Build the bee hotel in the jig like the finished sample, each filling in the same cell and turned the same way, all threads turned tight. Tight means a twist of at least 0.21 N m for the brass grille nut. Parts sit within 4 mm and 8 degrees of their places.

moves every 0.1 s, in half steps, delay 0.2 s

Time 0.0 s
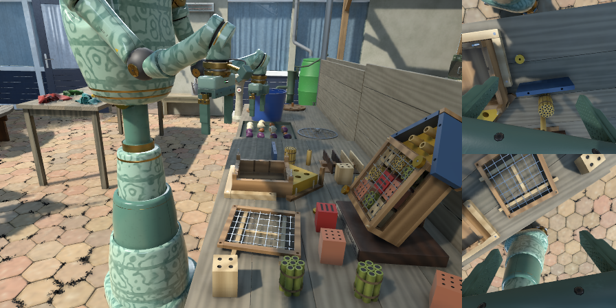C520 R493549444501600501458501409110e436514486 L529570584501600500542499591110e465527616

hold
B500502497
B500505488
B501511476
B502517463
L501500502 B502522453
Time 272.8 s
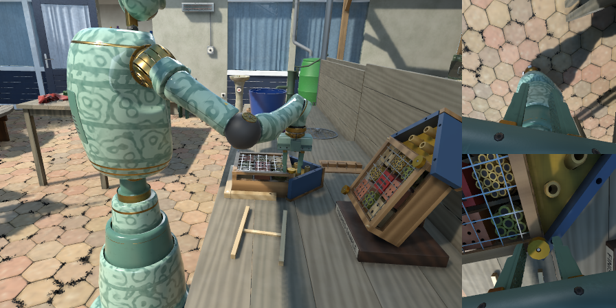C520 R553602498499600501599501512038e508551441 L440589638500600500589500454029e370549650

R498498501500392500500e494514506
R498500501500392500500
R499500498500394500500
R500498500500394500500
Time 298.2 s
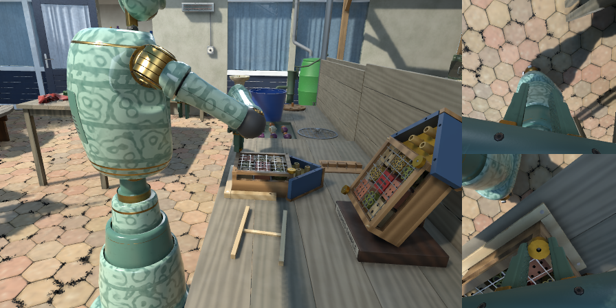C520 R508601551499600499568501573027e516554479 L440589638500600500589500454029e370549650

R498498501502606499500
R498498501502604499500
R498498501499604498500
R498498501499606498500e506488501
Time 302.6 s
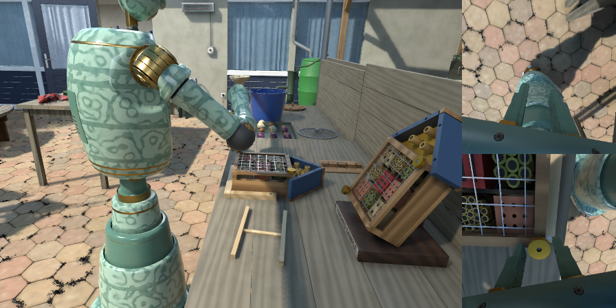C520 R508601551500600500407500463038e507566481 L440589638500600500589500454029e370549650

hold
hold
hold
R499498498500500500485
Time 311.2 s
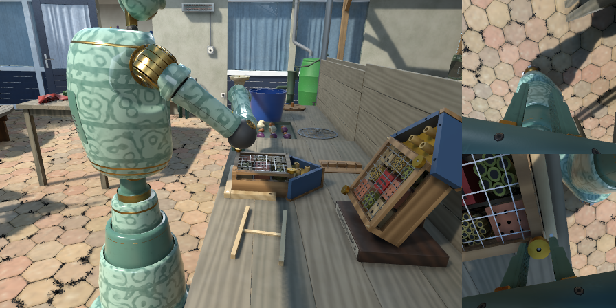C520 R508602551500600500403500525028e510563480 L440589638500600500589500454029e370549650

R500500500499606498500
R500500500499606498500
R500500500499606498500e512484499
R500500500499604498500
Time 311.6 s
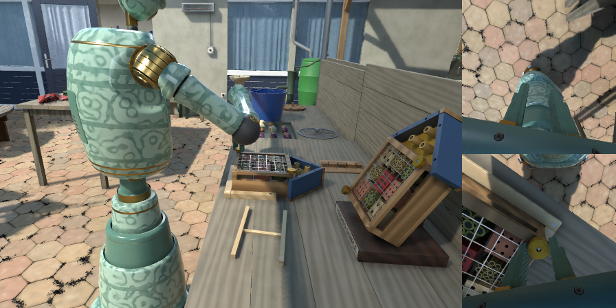C520 R508602551500600500449500586028e513559480 L440589638500600500589500454029e370549650

R500500500499604498500
R500500500499606498500e508484502
R500500500499606498500
R498500501500606500500
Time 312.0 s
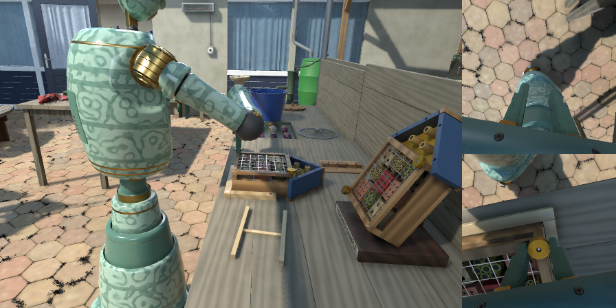C520 R508602551500600500524500597028e515556479 L440589638500600500589500454029e370549650

R498500501500606500500e507486500
R498500501500606500500
R498500501500606500500
R498500501500606500500e507488500
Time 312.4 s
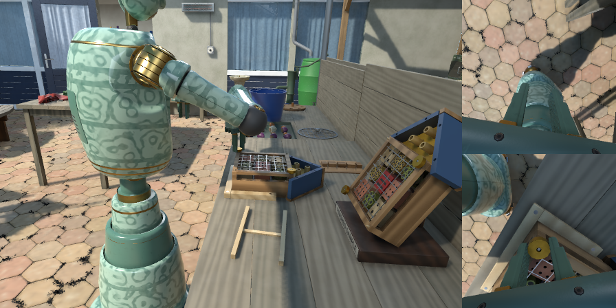C520 R508602551500600499586501551028e517552479 L440589638500600500589500454029e370549650

R500500500499606498500
R500500500499606498500
R500500500499606498500e506488501
R500500500501604497500
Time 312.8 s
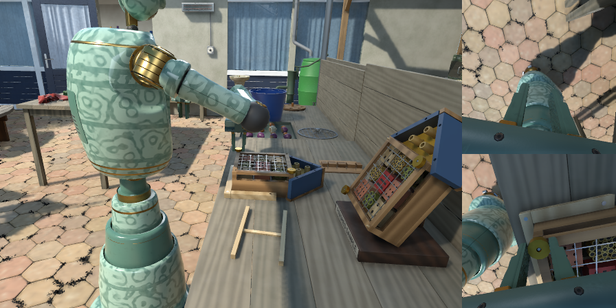C520 R508602551499600499597501475028e518549479 L440589638500600500589500454029e370549650

R500500500501604497500
R500500500499606498500
R500500500500606500500e505490504
R500500500499606498500
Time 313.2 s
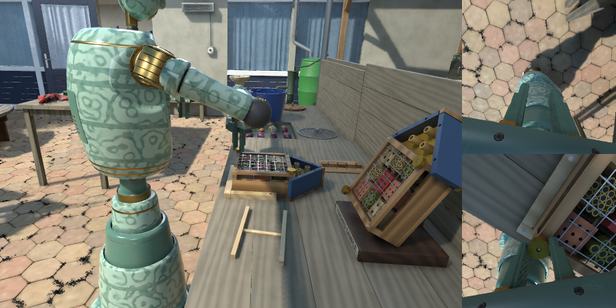C520 R508602551499600500551500414028e520546479 L440589638500600500589500454029e370549650

R500500500499582498510
R500500500500540500500
R500498500
hold
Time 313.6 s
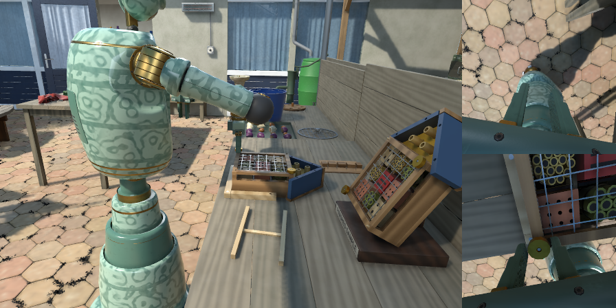C520 R508602551500600500488500401038e521544479 L440589638500600500589500454029e370549650

R500498500500476500500
R500500500500436500500
R499500498500406500500e493516500
R497500499500394500500
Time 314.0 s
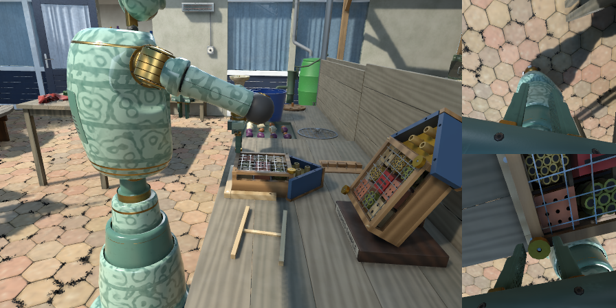C520 R508602551499600500499500400038e520544479 L440589638500600500589500454029e370549650

R498500501500394500500
R500500500500394500500
R502498499500394500500e493518500
R499498498498394501500
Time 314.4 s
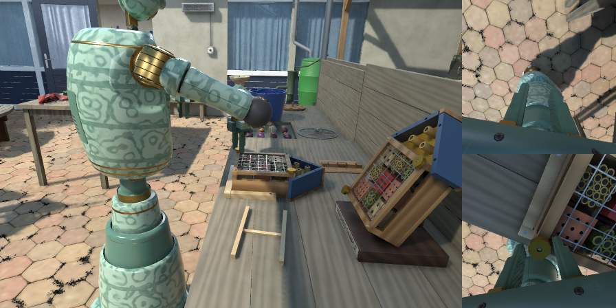C520 R508602551500600500569500428038e519547479 L440589638500600500589500454029e370549650

R499500498498394501500
R500500500500394500500
R500500500501396502500e490518499
R499500498500396500500
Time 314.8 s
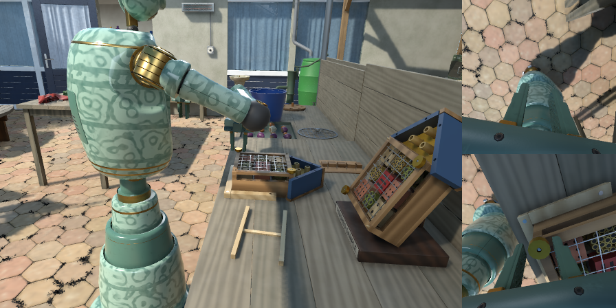C520 R508602551499600499600500498038e518551479 L440589638500600500589500454029e370549650

R499500498500394500500
R500498500500394500500e491516501
R500500500500394500500
R497500499500394500500
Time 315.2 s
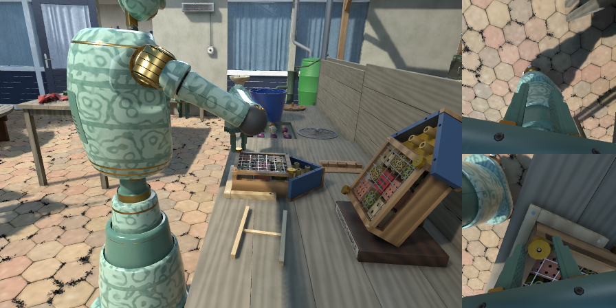C520 R508602551500600499572501569038e516554479 L440589638500600500589500454029e370549650

R499500498500394500500e489516502
R500500500499396503500
R500500500499396503500
R500498500500394500500e487518502
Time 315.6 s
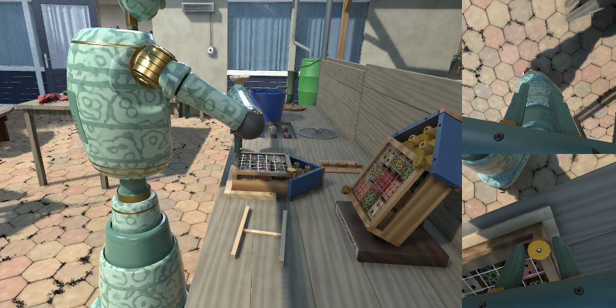C520 R508602551500600499492501600038e514557480 L440589638500600500589500454029e370549650

R500498500502394499500
R497500499500394500500
R499500498500394500500e488518503
R500500500501394502500
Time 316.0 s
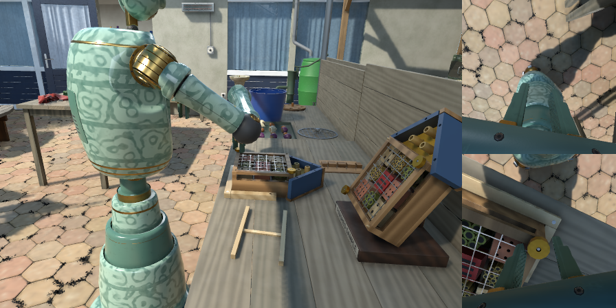C520 R508602551500600500431500572038e511561480 L440589638500600500589500454029e370549650

R500500500501396502500
R500500500500396500500e484518505
R500498500500394500500
R499500498498394501500e483520507
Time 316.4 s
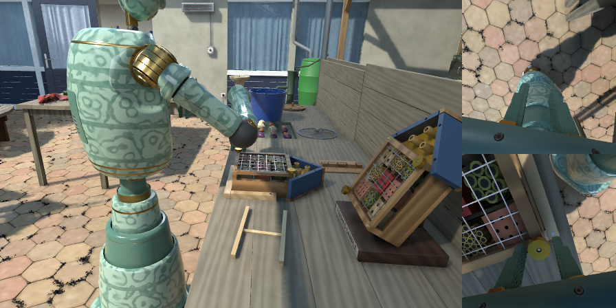C520 R508602551500600500400500502038e508565481 L440589638500600500589500454029e370549650

R499500498500418500500
R498500501500460500500
hold
hold
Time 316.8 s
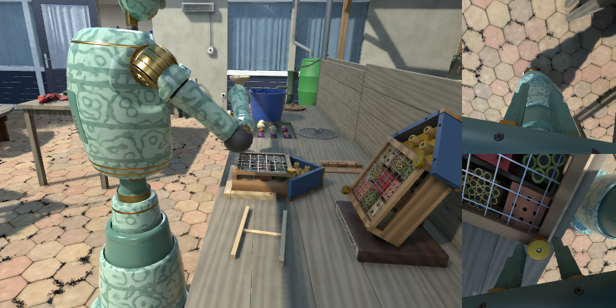C520 R508602551500600500420500440038e506568481 L440589638500600500589500454029e370549650

hold
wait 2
R501498497
hold
hold
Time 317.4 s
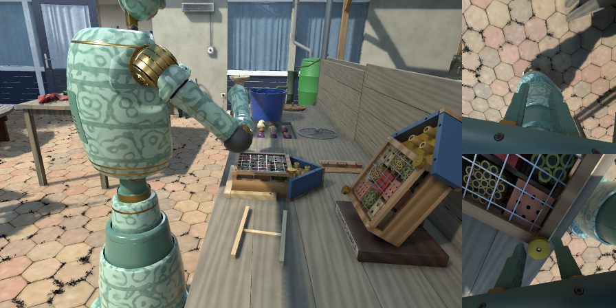C520 R508602551500600500420500440038e506568481 L440589638500600500589500454029e370549650

R499500498
hold
R499500498500500500485
hold
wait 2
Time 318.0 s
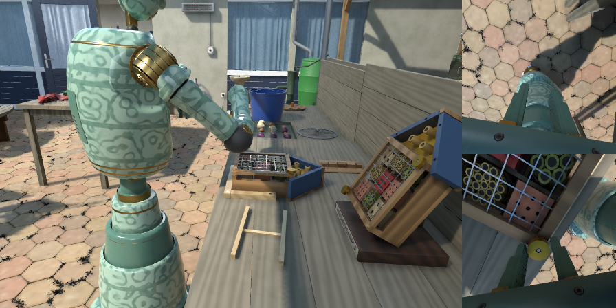C520 R508602551500600500420500440029e506568481 L440589638500600500589500454029e370549650

R500500500500506500500
R500500500500542500500
R500500500500582500490
R500500500500602500500e514484496
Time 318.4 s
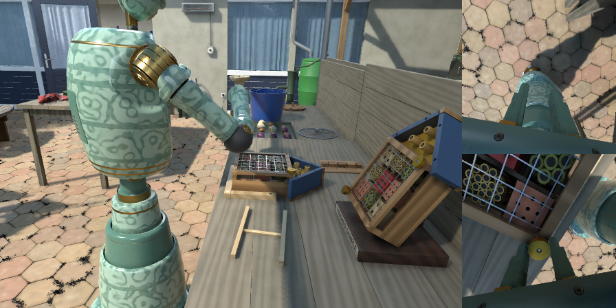C520 R508602551500600500413500450029e506567481 L440589638500600500589500454029e370549650

R500500500500606500500
R500500500501606497500
R500500500501606497500e512486497
R500498500499606498500
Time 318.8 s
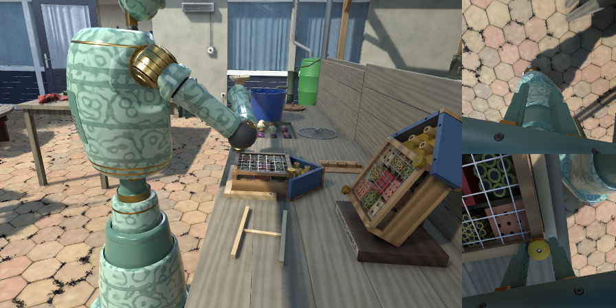C520 R508602551500600500403500525029e510563480 L440589638500600500589500454029e370549650

R500498500499606498500
R502498499499606498500e509486499
R502498499499606498500
R502498499499606498500
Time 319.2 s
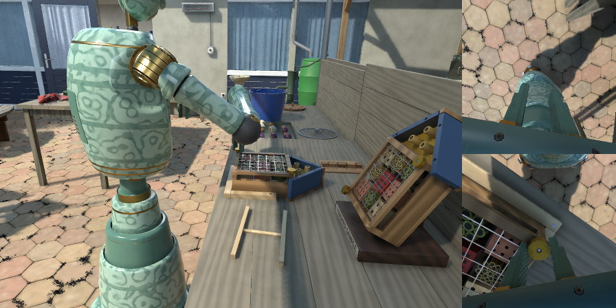C520 R507602551499600500449500586029e512560479 L440589638500600500589500454029e370549650

R502498499499606498500
R502498499499606498500e510484501
R502498499499604498500
R502498499499606498500
